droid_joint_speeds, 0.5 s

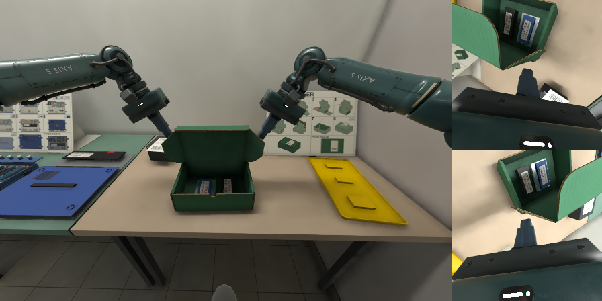R joints 109 35 -92 77 -60 83 -129, 539 -117 198, 5 43 -90, 12 90 43, 0. L joints 118 38 -108 72 -49 82 -145, 549 178 199, 3 -42 -91, -6 90 -42, 0. Torso joints 257. Base. Camera 120 -1 407, 84 -1 -54, -1 -100 0

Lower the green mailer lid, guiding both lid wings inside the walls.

[-0.02, -0.09, 0.00, -0.09, 0.00, 0.00, -0.01, 1.00, 0.03, 0.03, -0.02, 0.10, -0.02, -0.07, 0.14, 1.00, 0.000, 0.000, 0.000, 0.000]
